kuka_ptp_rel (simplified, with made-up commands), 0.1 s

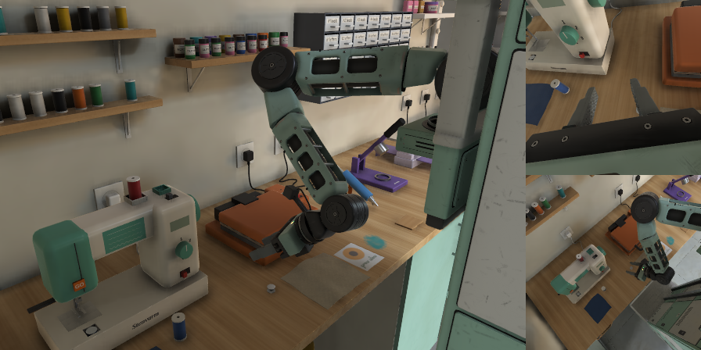R joints -21 88 34 134 22 -101 158, 499 161 149, 76 26 -59, 32 -95 0, 52. Torso joints 890. Camera -58 716 653, 65 -65 -38, -71 -71 0

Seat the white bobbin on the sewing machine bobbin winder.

PTP_REL {A1 -0.23, A2 2.75, A3 -1.47, A4 -0.80, A5 -0.76, A6 -1.38, A7 1.44}
GRIP(49.0)
